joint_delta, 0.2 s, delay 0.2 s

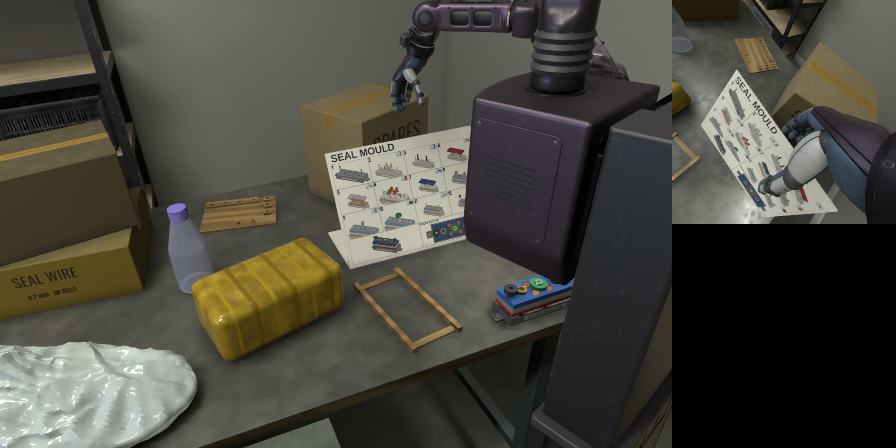R joints 114 53 -111 79 102 -73 30, 546 -282 377, -35 13 -93, 93 -4 -36, 69, tips 13 -1 104, 18 80 106, 3 80 105, -11 81 102, -23 80 90. Torso joints 733. Base. Camera -229 560 741, 68 -52 -52, -64 -77 -7

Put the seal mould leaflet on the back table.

R525508482526508498514501t500499500i500501500m500501500r500501500l500501500 B500500500
